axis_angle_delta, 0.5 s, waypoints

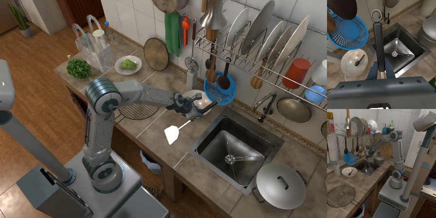R 571 -161 1055, 57 -28 -77, -50 -87 -5, 20. Camera -30 -522 2038, 41 43 -81, 67 -74 -5

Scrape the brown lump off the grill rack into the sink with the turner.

position: -0.5 12.7 -2.5; rotation: -0.06 0.41 -0.91 16.2; gripper: 0.0
